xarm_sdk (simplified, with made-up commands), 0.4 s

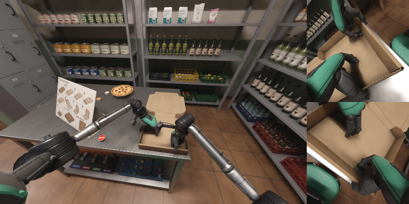R 395 -68 879, -47 -3 -88, 88 6 -48, 31, tips 15 27 124, 23 74 125, 6 73 126, -10 41 62, -21 40 56. L 492 89 875, 0 17 -99, -1 99 17, 87, tips 15 5 124, 25 -98 125, 7 -95 124, -10 -40 65, -21 -40 58. Base. Head 7 35. Camera 101 11 1418, 79 10 -61, 12 -99 0
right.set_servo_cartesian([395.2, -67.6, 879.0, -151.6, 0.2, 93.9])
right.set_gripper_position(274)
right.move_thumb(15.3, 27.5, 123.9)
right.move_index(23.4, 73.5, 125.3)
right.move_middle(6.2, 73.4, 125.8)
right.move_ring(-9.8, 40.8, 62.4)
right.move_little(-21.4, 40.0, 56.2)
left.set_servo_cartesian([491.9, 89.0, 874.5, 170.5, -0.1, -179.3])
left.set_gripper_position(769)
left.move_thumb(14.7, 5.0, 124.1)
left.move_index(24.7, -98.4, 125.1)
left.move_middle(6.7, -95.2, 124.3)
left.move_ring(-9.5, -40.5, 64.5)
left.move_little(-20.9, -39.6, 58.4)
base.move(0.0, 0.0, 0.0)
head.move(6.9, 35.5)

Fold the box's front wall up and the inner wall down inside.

right.set_servo_cartesian([395.9, -67.6, 879.2, -151.3, 0.2, 93.9])
right.set_gripper_position(119)
right.move_thumb(16.5, 42.3, 119.5)
right.move_index(22.5, 65.0, 123.1)
right.move_middle(6.3, 62.1, 121.7)
right.move_ring(-9.8, 40.8, 60.4)
right.move_little(-21.3, 39.9, 55.4)
left.set_servo_cartesian([491.7, 91.5, 866.2, 168.8, -0.2, -179.0])
left.set_gripper_position(761)
left.move_thumb(14.6, 3.2, 124.7)
left.move_index(23.9, -97.5, 125.4)
left.move_middle(6.3, -95.2, 125.1)
left.move_ring(-9.5, -40.3, 63.9)
left.move_little(-21.1, -39.6, 58.1)
base.move(0.1, 0.0, 0.0)
